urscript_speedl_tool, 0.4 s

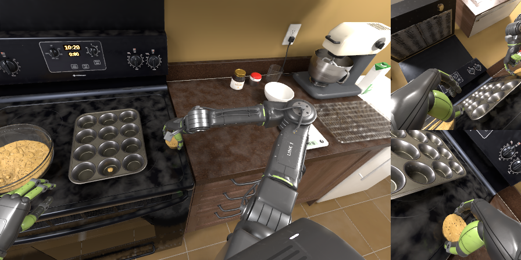R -23 634 518, 1 100 0, -65 0 76, 52, tips 15 13 125, 23 81 126, 6 81 126, -10 40 63, -21 39 57. L -326 529 234, 14 57 81, -8 82 -57, 23, tips 15 -28 124, 23 -66 125, 6 -65 125, -10 -40 66, -21 -39 60. Camera 1570, 7 73 68, 100 -10 0

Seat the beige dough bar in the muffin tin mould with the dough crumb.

speedl(in_tool([-0.002, 0.000, -0.004, 0.00, 0.00, 0.00]), a=5) # right
rq_move(165) # right
set_thumb([0.000, 0.002, -0.002]) # right
set_index([0.000, -0.007, -0.002]) # right
set_middle([0.000, -0.006, -0.002]) # right
set_ring([0.000, 0.002, -0.003]) # right
set_little([0.001, 0.003, -0.003]) # right
speedl(in_tool([0.000, 0.000, 0.000, 0.00, 0.00, 0.00]), a=5) # left
rq_move(196) # left
set_thumb([0.000, 0.000, 0.000]) # left
set_index([0.000, 0.000, 0.000]) # left
set_middle([0.000, 0.000, 0.000]) # left
set_ring([0.000, 0.000, 0.000]) # left
set_little([0.000, 0.000, 0.000]) # left
